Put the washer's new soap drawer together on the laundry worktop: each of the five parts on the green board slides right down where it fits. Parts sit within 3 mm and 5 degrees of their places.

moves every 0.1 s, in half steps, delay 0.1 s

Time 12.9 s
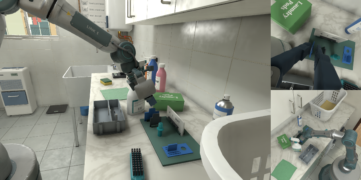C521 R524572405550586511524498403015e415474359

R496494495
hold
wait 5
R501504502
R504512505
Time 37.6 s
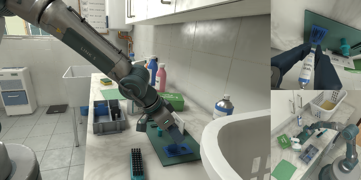C521 R541581360558580515474500597015e424476344

R500496500
hold
hold
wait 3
R499504498
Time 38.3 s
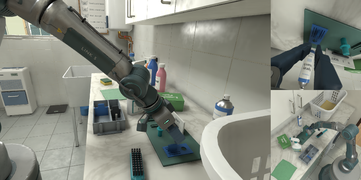C521 R541581360558580515474500597015e425476344

R502514499
R503528498502500499500
R503536498
R500532497
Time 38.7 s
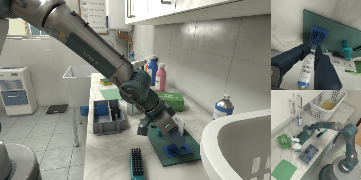C521 R542586360558580516474500597015e427477344

R500520497
hold
hold
hold
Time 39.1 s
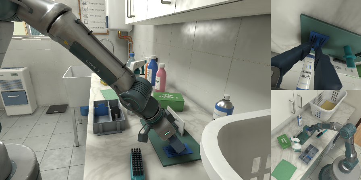C521 R542590360558580516474500597015e430479344

R497498500
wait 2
R499496498499500498485
hold
R497498500500500500500
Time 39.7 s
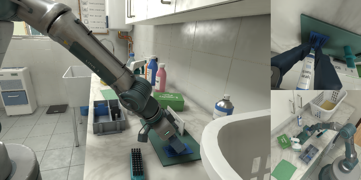C521 R542590359559580515474500597014e430479344

hold
R497498500
hold
hold
R497488500
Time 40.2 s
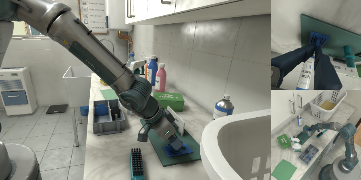C521 R542590360558580516474500597004e430479344

R499476498
R499454498
R497436500
R496416501500498500500
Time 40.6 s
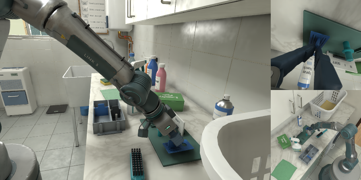C521 R542584360558580516474500597004e427478344

R489408506500494500500
R467422523500476500500
R441448541500456500500
R422476556500442500500
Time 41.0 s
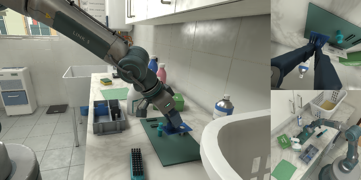C521 R538568363556580522464500593004e418473344

R416494561501436502500
R414504562501432502500
R413504561501430502500
R413504561501430502500
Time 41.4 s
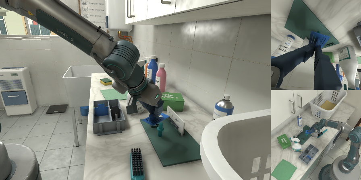C521 R521567375541580544427501568004e411471343

R412502559501430502500
R412504559501430502500
R411504558501430502500
R412504557500432503500
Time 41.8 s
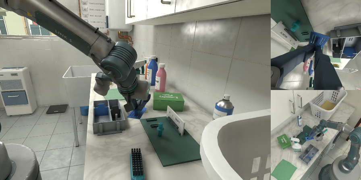C521 R504567387516580558403501526004e409471343

R414504552500436503500
R423508548501444502500
R436516538501454502500
R459528522500470500500
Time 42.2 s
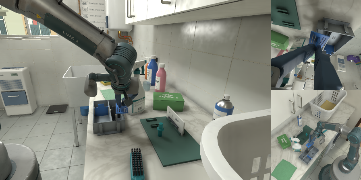C521 R488569397491580559401500484004e411471346

R479534512500486500500
R492530503
R497522500
R496512498
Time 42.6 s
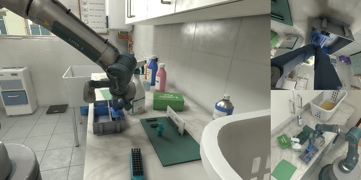C521 R484575400485580558403500475004e414472348

hold
hold
R499496498
hold
hold
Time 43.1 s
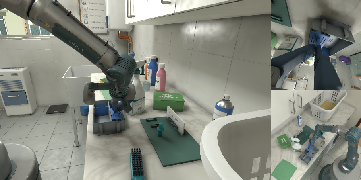C521 R484577400485580558403500475004e415473348

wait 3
R498498501
R498498504501500502500
R497498505502502503500
R497500502
R497502500
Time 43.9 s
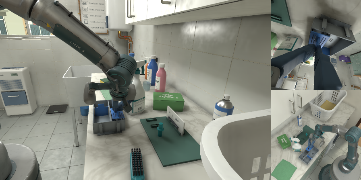C521 R484577400484580558403499475004e416473348

R497506500
R497508500
R497508500
R499508498
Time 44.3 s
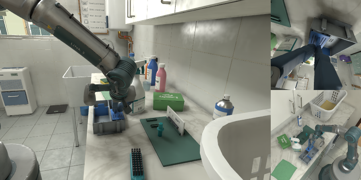C521 R484578401484579559403499476004e416473348

R496510498
R496510498
R497508500
R499508498
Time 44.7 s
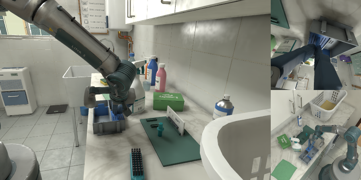C521 R483580401484579559403499476004e418474348

R499508498
R499506498
R497502500
hold
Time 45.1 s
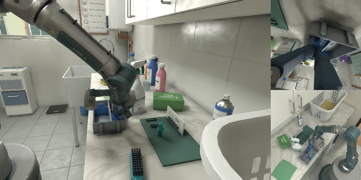C521 R484583401484579559403499476004e419474348

hold
R497498500500500500510
R497498500500500500506
R497496500
hold
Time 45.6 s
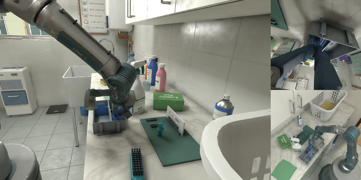C521 R484583401484580559403499476009e419474348

hold
hold
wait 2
R495490497
R493478498
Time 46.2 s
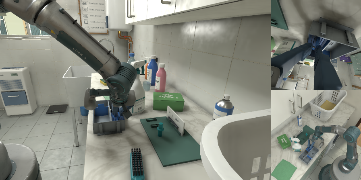C521 R483582401484579559403499476012e419474348

R493458498
R496440498
R502422496500502500500
R511416494502508499500
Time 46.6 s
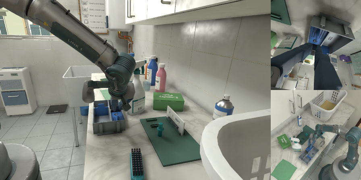C521 R483573400484580559403499476012e414472348

R537440486505526496500
R564474478508546497500
R582500471510560497500
R588510469512564496500
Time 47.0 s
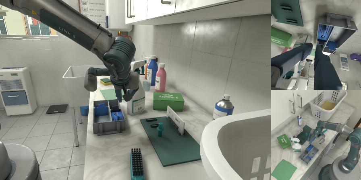C521 R492563397499578563400501498012e408470345

R586512468511564494500
R585514466508566494500
R585514466508566494500
R585514466509566493500
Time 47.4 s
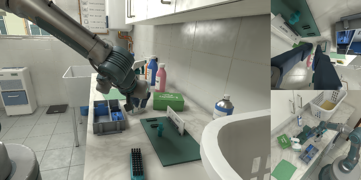C521 R510566391530573561409502542012e409471344

R582512466509562493500
R572512469508556494500
R556516474506544495500
R541520481505532496500
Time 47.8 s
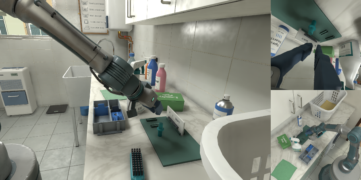C521 R527569385555568548434501575012e412471345

R523522487502518499500
R508520494
R499510498
hold
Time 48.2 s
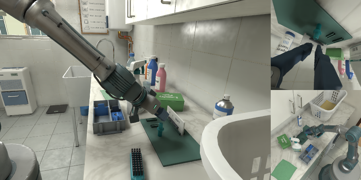C521 R531574383560567543442500582012e416473346

hold
hold
R497498500500500500513
hold
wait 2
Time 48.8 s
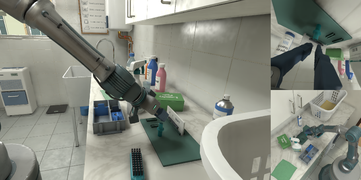C521 R531574383561567543442500582014e416473346

hold
hold
R500504500
R501512502502500499500
R503522500
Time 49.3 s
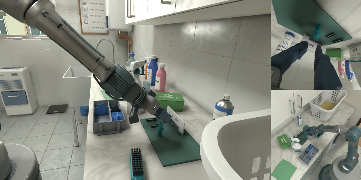C521 R531574383561567543442500582025e417473346

R502528499
R502526499
R499518498
hold
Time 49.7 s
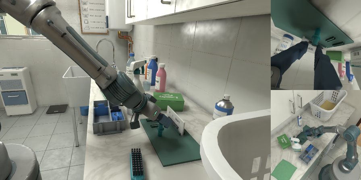C521 R532580383561567543442500582025e421475346

hold
hold
R499498498
R499498498500500500475
hold
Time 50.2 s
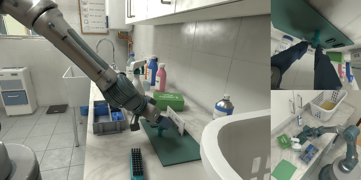C521 R532581383561567543442500582025e421475346

hold
hold
hold
hold
R497488500
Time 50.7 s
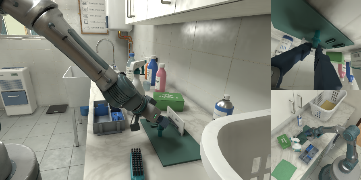C521 R532581383561567543442500582014e421475346

R497478500
R497458500
R497440500
R496420501
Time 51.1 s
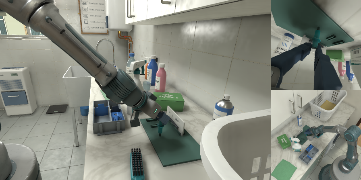C521 R532576383561567543442500582014e419474346

R490412503500496500500
R467424516500480500500
R442444530500462500500
R421472542500448500500
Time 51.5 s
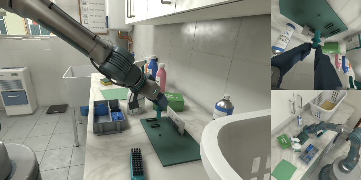C521 R528560385557567548435500576014e409471345

R409494549500438500500
R404504553501434502500
R402506554501432502500
R401504552501432502500
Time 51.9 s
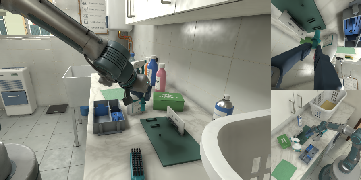C521 R510558395533567567410501543014e405470344

R402504550501432502500
R405504547501434502500
R409506543500440500500
R423512538500450500500
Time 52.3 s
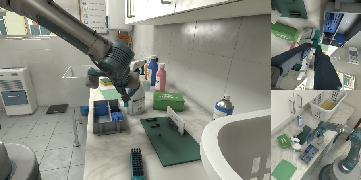C521 R491560405500567574400501499014e408470345

R438518528501460502500
R462526517501474502500
R481532508
R492532503502496499500
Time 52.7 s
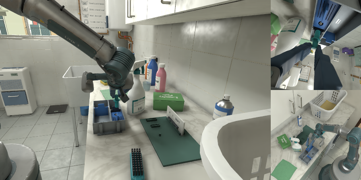C521 R480564410482567572403500475014e412471347

R496528501
R499524498500500500500
R499518498
hold
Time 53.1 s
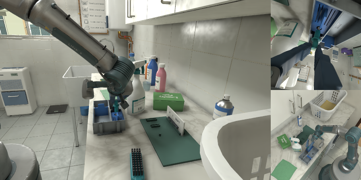C521 R480571410481567572403500474014e415473348

R497500500
hold
hold
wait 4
R499500498500500503500
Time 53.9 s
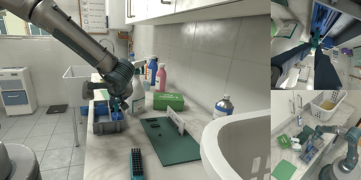C521 R480571410481567572403500475014e416473348

R500502497
R500506497
R496508498
R496510498
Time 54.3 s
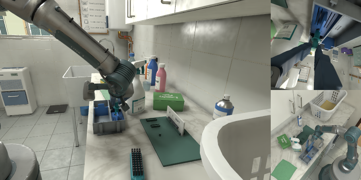C521 R480572410480567572403499474014e417473348

R497510500
R499510498
R497508500
R499508498
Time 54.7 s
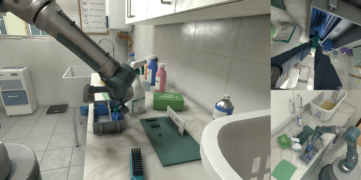C521 R480575410480567572403499474014e418474349

R497510500
R499510498
R497510500
R496510498
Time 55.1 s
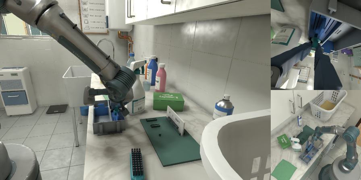C521 R480577410480567572403499475014e420474349

R496510498
R499508498
R499508498
R499508498
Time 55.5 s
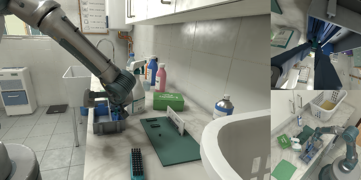C521 R480580410480567572403499475014e421475349

R497506500
hold
hold
R499498498501500502510
R499498498501500502506
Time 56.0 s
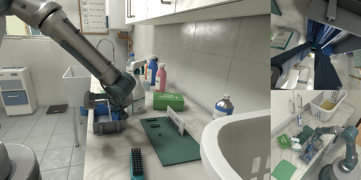C521 R480581410481567572403499475014e422475349

hold
R497496500
R497496500
hold
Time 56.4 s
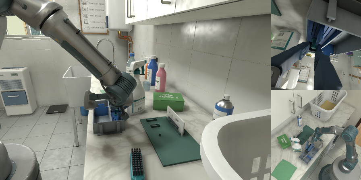C521 R480581410480566572403499475020e422476349

hold
hold
hold
R496488498
R496478498
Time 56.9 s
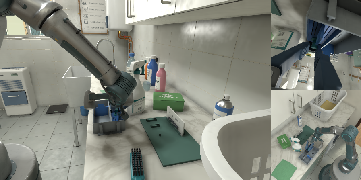C521 R480581410480566572403499475020e422476349

R496458498
R496440498
R500422497497498500500
R512418496492498496500
